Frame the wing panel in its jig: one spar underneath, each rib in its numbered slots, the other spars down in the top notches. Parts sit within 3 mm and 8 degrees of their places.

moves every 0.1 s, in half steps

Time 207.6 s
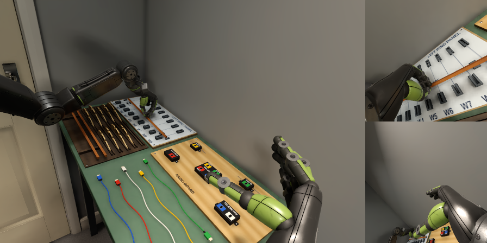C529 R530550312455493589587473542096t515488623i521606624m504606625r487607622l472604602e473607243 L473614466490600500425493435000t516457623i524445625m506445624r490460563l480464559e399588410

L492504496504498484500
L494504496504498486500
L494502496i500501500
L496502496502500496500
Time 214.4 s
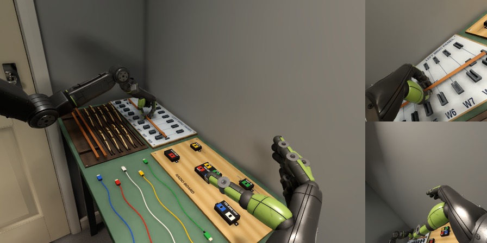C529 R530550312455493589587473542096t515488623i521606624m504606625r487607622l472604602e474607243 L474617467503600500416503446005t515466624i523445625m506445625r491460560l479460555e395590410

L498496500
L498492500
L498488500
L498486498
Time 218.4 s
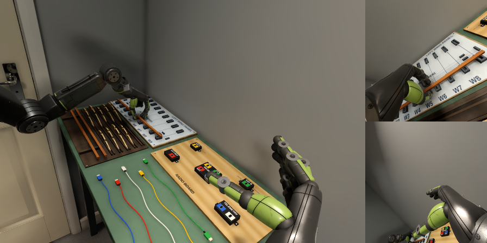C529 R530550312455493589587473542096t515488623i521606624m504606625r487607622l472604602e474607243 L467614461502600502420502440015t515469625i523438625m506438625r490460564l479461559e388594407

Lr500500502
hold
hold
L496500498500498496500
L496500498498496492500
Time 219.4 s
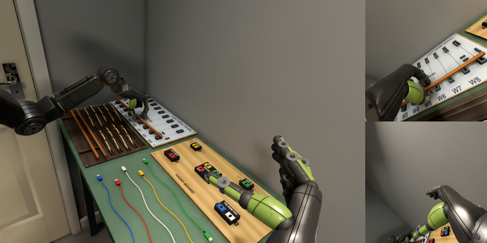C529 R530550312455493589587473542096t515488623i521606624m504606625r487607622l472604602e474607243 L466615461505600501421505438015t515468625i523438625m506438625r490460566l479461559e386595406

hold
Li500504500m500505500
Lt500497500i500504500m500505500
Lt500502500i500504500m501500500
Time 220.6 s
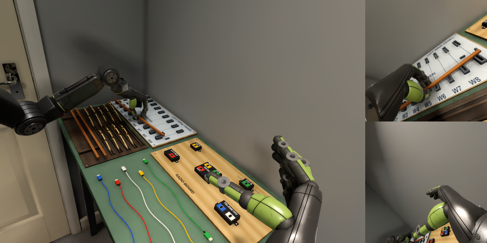C529 R530550312455493589587473542096t515488623i521606624m504606625r487607622l472604602e474607243 L466615461505600501421505438004t515463624i524443625m506444625r490460561l479460555e386595406

Ll501501500
Ll501501501
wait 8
L498496500
L498492500
L502486500
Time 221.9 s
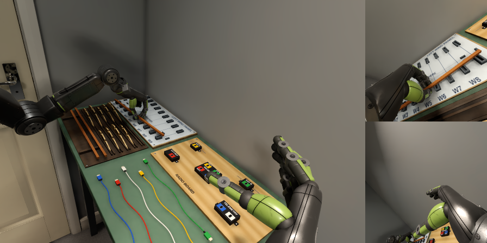C529 R530550312455493589587473542096t515488623i521606624m504606625r487607622l472604602e474607243 L466614461505600501421505438004t515463624i524443625m506444625r490461560l479461555e386595406

L506482504500502500500
L512486510502506500500
L520494514502510500500
L522498514500512500500
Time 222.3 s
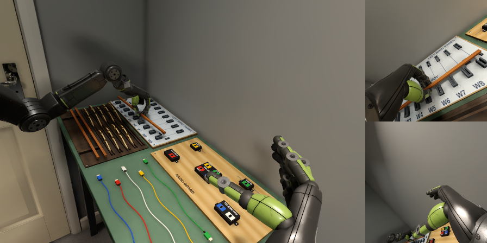C529 R530550312455493589587473542096t515488623i521606624m504606625r487607622l472604602e474607243 L469612463505600502419505442004t515463624i524443625m506444625r490461560l479461555e389592408

L520502514500510500500
L512506510502506500500
L506510502502504500500
L502508498
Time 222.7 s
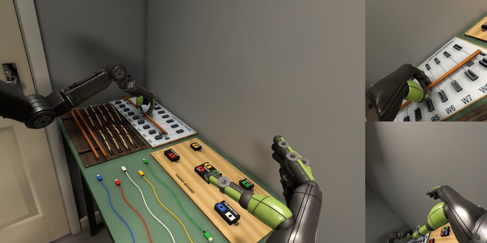C529 R530550312455493589587473542096t515488623i521606624m504606625r487607622l472604602e474607243 L473614466505600502416505447004t515463624i524443625m506444625r490460560l479461555e392591410

L498504498
hold
hold
hold
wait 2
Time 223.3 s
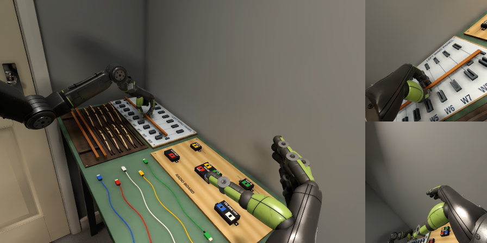C529 R530550312455493589587473542096t515488623i521606624m504606625r487607622l472604602e474607243 L473614466505600502416505447004t515463624i524443625m506444625r490460560l479461555e392591409

L498500500496500502500
L500502500494500506500
L500502500496500504500
L498502500
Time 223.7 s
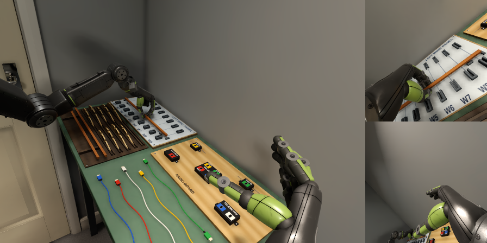C529 R530550312455493589587473542096t515488623i521606624m504606625r487607622l472604602e474607243 L473615466502600499415501447004t515463624i524443625m506444625r490460560l479461555e394590410

L498504500
L500502502
L500500498
L498498496
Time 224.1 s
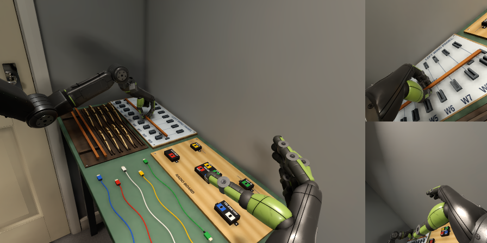C529 R530550312455493589587473542096t515488623i521606624m504606625r487607622l472604602e474607243 L473616466502600499416502447004t515463624i524443625m506444625r490460560l479461555e394590410

L498500498
hold
L498498500
hold
L498500498
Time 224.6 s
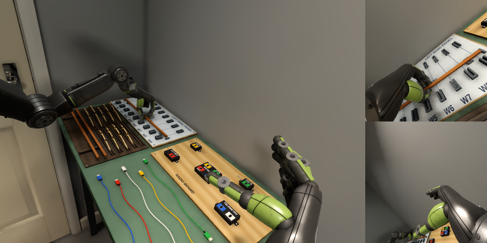C529 R530550312455493589587473542096t515488623i521606624m504606625r487607622l472604602e474607243 L473617466502600499416502447004t515463624i524443625m506444625r490460560l479461555e394590410

hold
hold
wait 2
Lt500497499i500502499m500502499
Lt501500500i500501500m500501500
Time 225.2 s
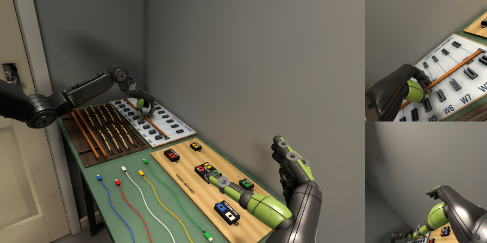C529 R530550312455493589587473542096t515488623i521606624m504606625r487607622l472604602e474607243 L473617466502600499416502447004t515463624i524443625m506444625r490460560l479461555e394590410

Lt500502500i500498500m500498500
Lt500503500i500497500m500497500
hold
Li500499500
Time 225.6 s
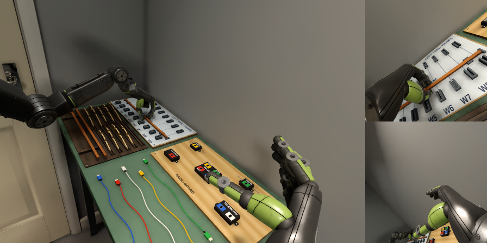C529 R530550312455493589587473542096t515488623i521606624m504606625r487607622l472604602e474607243 L473617466502600499416502447010t515466624i524440625m506441625r490460560l479461555e394590410

L498498500
hold
L498490500
L498480500
L494464500498500500500m500499500r500500502l500500502
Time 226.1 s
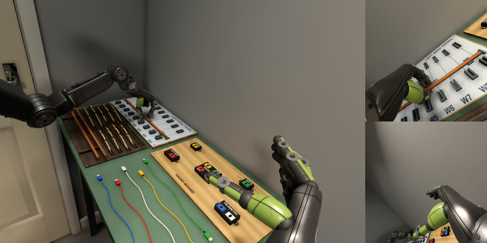C529 R530550312455493589587473542096t515488623i521606624m504606625r487607622l472604602e474607243 L473615466502600499416501447010t515466624i524440625m506441625r490461560l479461555e394590410

L484448504498500498500r500499503l500500503
L460446514494498496500t500501500r500499503
L426460523488496492500r500499503l500500502
L400476533484496490500r500500502e444496510
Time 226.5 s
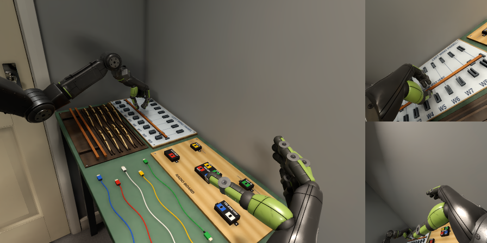C529 R530550312455493589587473542096t515488623i521606624m504606625r487607622l472604602e474607243 L464605469506600494416502445012t515467624i524440625m506440625r490460563l479461558e388587413

L390490537482496488500r500500502l500500501e442498506
L394500537482496488500
L402504533482496490500r500500501
L422510525486496492500i500499500
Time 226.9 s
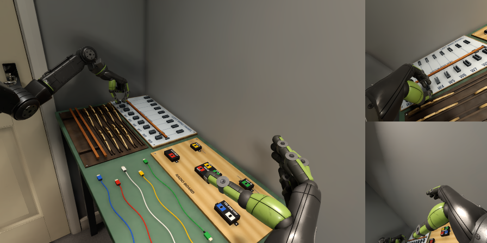C529 R529550313455493589587473542096t515488623i521606624m504606625r487607622l472604602e473607243 L441605476515597481418501442012t515467624i524440625m506440625r490460565l479461559e376586415

L444516518490498494500
L468518508
L486510502
L498504498
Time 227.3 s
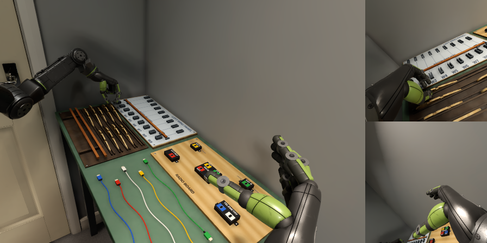C529 R529550313455493589587473542096t515488623i521606624m504606625r487607622l472604602e474607243 L433608479518596477419501442012t515467624i524439625m506440625r490460565l479461559e372586414

L500500498
hold
L500498498
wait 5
L500498496
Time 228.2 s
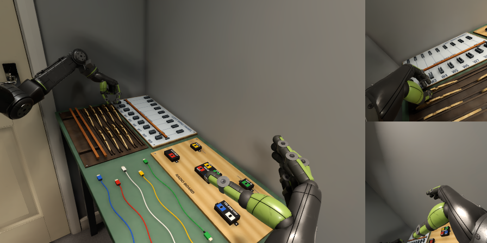C529 R529550313455493589587473542096t515488623i521606624m504606625r487607622l472604602e473607243 L433609479517596477419501442012t515467624i524439625m506440625r490460565l479461559e372586414

hold
hold
hold
L500502498498500500500
L500510500
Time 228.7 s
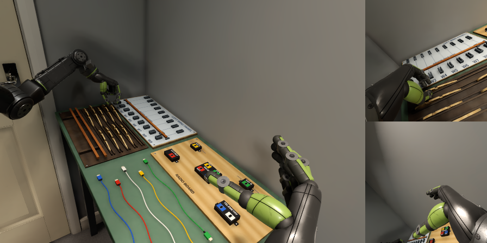C529 R529550313455493589587473542096t515488623i521606624m504606625r487607622l472604602e473607243 L433610479517595476419500442012t515467624i524439625m506440625r490460565l479461559e372586414

L500518498
L498522498
L498520498
L500512498
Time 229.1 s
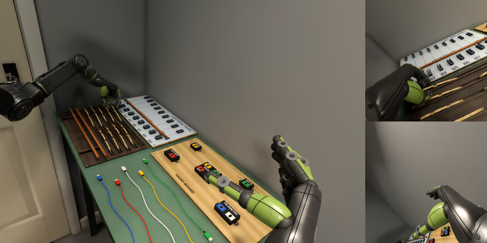C529 R529550313455493589587473542096t515488623i521606624m504606625r487607622l472604602e473607243 L433614479517595476419500442012t515467624i524439625m506440625r490460565l479461559e373587413

L500506498
L498502498
hold
L500498498
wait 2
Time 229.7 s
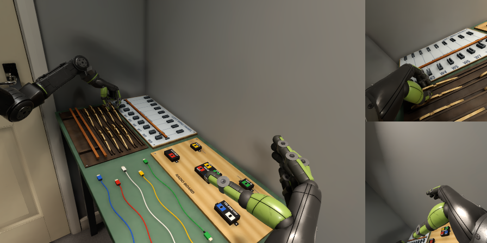C529 R529550313455493589587473542096t515488623i521606624m504606625r487607622l472604602e473607243 L433615479517595476419500442012t515467624i524439625m506440625r490460565l479461559e373588413

Lt499499500i499501500m499501500
Lt499498500i499502500m499503499
hold
Lt500497500i499503499m500503499
Lt501497500i499503499m500503499
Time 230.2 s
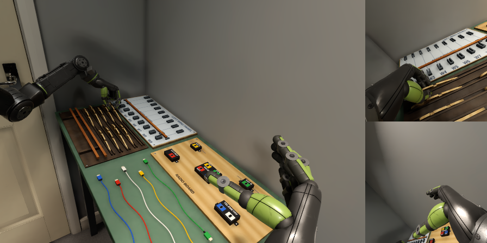C529 R529550313455493589587473542096t515488623i521606624m504606625r487607622l472604602e473607243 L433615479517595476419500442006t515464624i523442624m505443624r490460565l479461559e373588413

Lt501497500m500503499
Lt501496499i499502499m500503498
Lt501496499i499502500m500503499
Lt501495499i499502500m500503499
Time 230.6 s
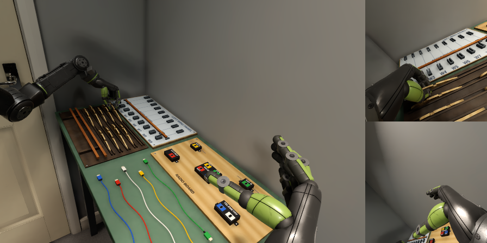C529 R529550313455493589587473542096t515488623i521606624m504606625r487607622l472604602e473607243 L433615479517595476419500442001t516462624i521444624m505445623r490460565l479461559e373588413

Lt500495499
Lt500494498i500503499
hold
L498496498
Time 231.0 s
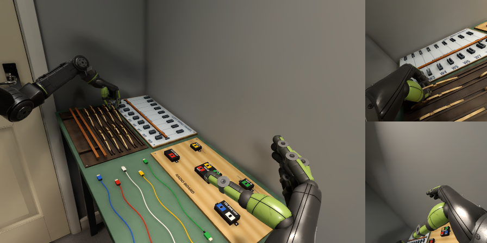C529 R529550313455493589587473542096t515488623i521606624m504606625r487607622l472604602e473607243 L433615479517595476419500442001t515461624i521445624m505445623r490460565l479461559e373588413

L498484498i500503499
L500470498500498500500
L504450502500490500500
L506440506500482500500
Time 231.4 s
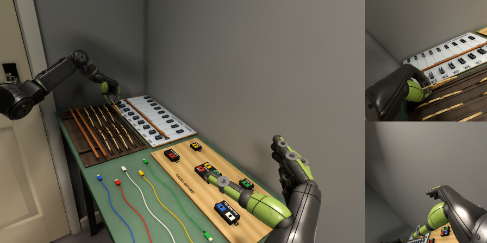C529 R529550313455493589587473542096t515488623i521606624m504606625r487607622l472604602e473607243 L434608480519595477422500438001t515461624i522445624m505446623r490460566l479461559e373586414

L512448512502468500500
L520466518502454500500
L524482520500446500500
L522492522500446500500
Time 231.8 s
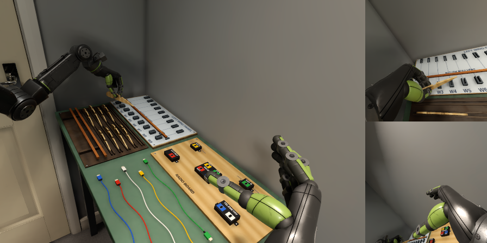C529 R529550313455493589587473542096t515488623i521606624m504606625r487607622l472604602e473607243 L438602484525596485448500414001t515461624i522445624m505446623r490460566l479461559e375587414

L522496522502446500500
L522496522502446500500
L524498520502446500500
L524498520500444500500
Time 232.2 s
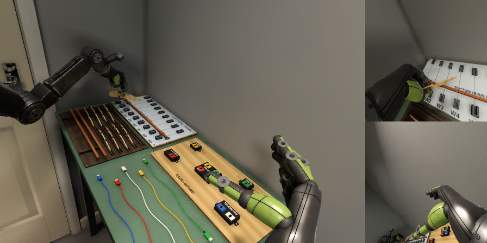C529 R529550313455493589587473542096t515488623i521606624m504606625r487607622l472604602e474607243 L444601490529596497488501401001t515461624i522445624m505446623r490460566l479461559e383589412

L524498520500444500500
L524498522502446500500
L524500522502446500500
L522502520502446500500
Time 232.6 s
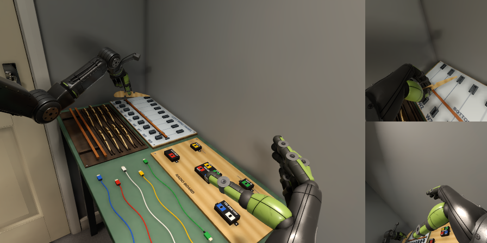C529 R530550313455493589587473542096t515488623i521606624m504606625r487607622l472604602e473607243 L449602496528595510529501404001t515461624i522445624m505446623r490460566l479461559e396587412

L520508518502450502500
L518516518500454502500
L514526512500466500500
L508532506502480500500
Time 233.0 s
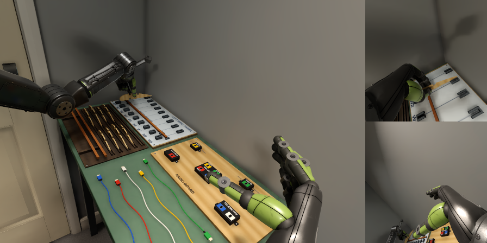C529 R530550312455493589587473542096t515488623i521606624m504606625r487607622l472604602e473607243 L453607500524596518556501417001t515461624i522445624m505446623r490460566l479461559e408581412

L502524504502490500500
L500510500
L498502498
hold
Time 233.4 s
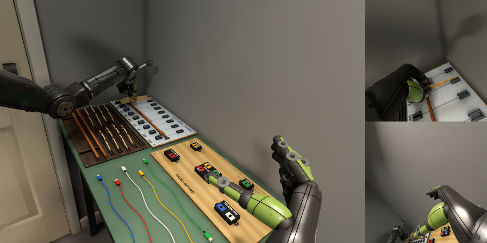C529 R530550312455493589587473542096t515488623i521606624m504606625r487607622l472604602e473607243 L453610500523595519558502419001t515461624i522445624m505446623r490460566l479461559e409581412

hold
L498498500
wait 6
L496498498
hold
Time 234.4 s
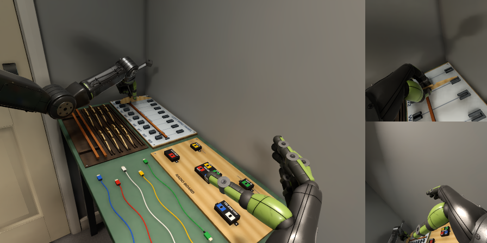C529 R530550312455493589587473542096t515488623i521606624m504606625r487607622l472604602e473607243 L453610500523595519558502419001t515461624i522445624m505446623r490460566l479461559e409581412

hold
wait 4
L502500500500502502500
L504502498500504504500
L504502498502504504500
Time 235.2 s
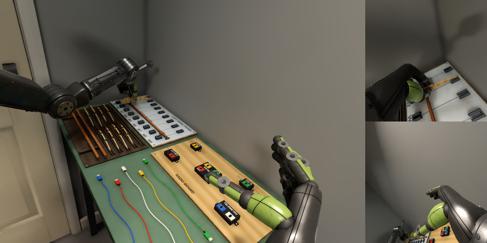C529 R530550312455493589587473542096t515488623i521606624m504606625r487607622l472604602e473607243 L454610500522596519557503418001t515461624i522445624m505446623r490460566l479461559e409581412

hold
L498500498498500502500
L498500498496500504500
L500500500498500504500
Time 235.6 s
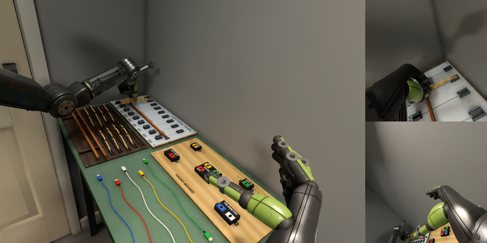C529 R530550312455493589587473542096t515488623i521606624m504606625r487607622l472604602e473607243 L454611500519597517556504417001t515461624i522445624m505446623r490460566l479461559e410580412

L500502502
L500502502
L500502500
L498502500500502498500
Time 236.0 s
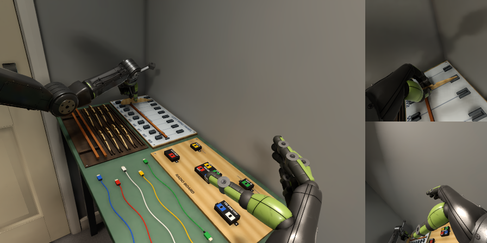C529 R530550312455493589587473542096t515488623i521606624m504606625r487607622l472604602e473607243 L454612501519597517556504417001t515461624i522445624m505446623r490460566l479461559e411579412

L496502500502504498500
L496502500502502498500
L496502498502500496500
L498504496
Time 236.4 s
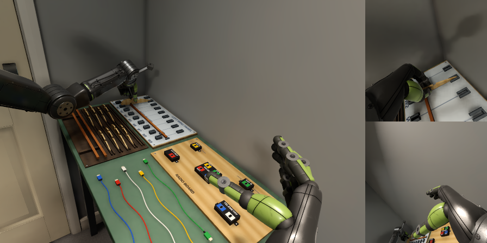C529 R530550312455493589587473542096t515488623i521606624m504606625r487607622l472604602e473607243 L454613501521596518555504417001t515461624i522445624m505446623r490460566l479461559e409581412

L498506496502498496500
L498504498
L498502498502500498500
L498502498
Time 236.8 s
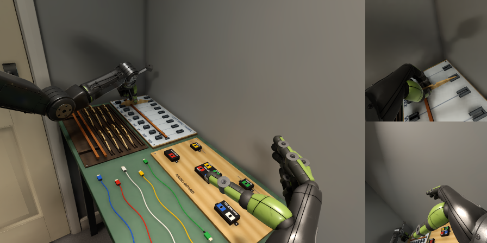C529 R530550312455493589587473542096t515488623i521606624m504606625r487607622l472604602e473607243 L454614501523595520556504417001t515461624i522445624m505446623r490460566l479461559e409583411

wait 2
Lt500497499i500501499m500501499
Lt499500500i500501500m500501500
L498498498t500502500i500498500m500498500
L498496498t500503500i500497500m500497500
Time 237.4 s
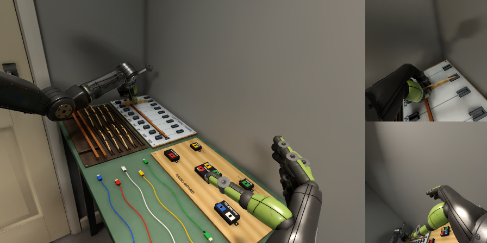C529 R530550312455493589587473542096t515488623i521606624m504606625r487607622l472604602e473607243 L454614501523595520556504417002t515462624i522445624m505445623r490460566l479461559e408583411

L498486500
L498472498t500503500m500499501
L492458494500510500500i501499501m501498501
L484454488500522500500t500502500i501498501m501497501
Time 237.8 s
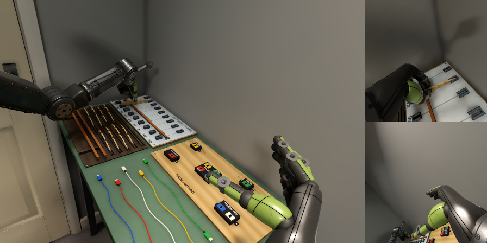C529 R530550312455493589587473542096t515488623i521606624m504606625r487607622l472604602e473607243 L453609500524595519553504415008t515466624i522442624m505442624r490460566l479461559e407583411

L476466480500534500500i501498501m501497501
L470480474498544500500
L468490472498550500500
L468494472498552500500i501500500
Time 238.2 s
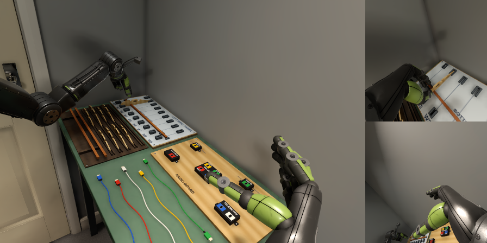C529 R529550312455493589587473542096t515488623i521606624m504606625r487607622l472604602e473607243 L448604495528596510524503403011t515467624i523440625m506440625r490460566l479461559e395589410

L468496470498552500500
L468498470498552500500
L468498470498554500500
L468496470498552498500
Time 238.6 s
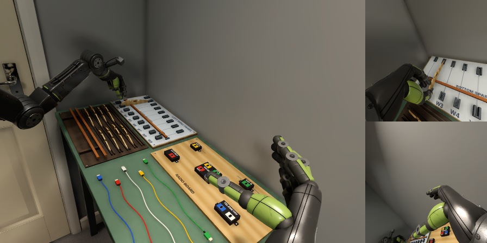C529 R529550312455493589587473542096t515488623i521606624m504606625r487607622l472604602e473607243 L441604488529596498484502401011t515467624i524440625m506440625r490460566l479461559e381592410

L468496470498552498500i500499500
L470498470498552500500
L470498470498552500500
L470500470498552500500
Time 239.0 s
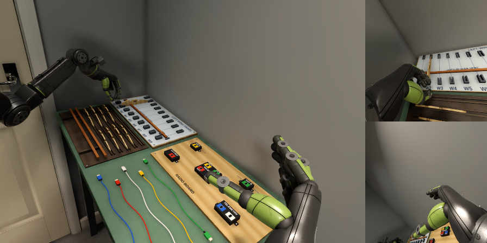C529 R529550313455493589587473542096t515488623i521606624m504606625r487607622l472604602e474607243 L434604481525596486447501415012t515467624i524439625m506440625r490460566l479461559e370590410

L472502472498548500500
L476506476498542500500
L482510480500534500500
L486516484500524500500
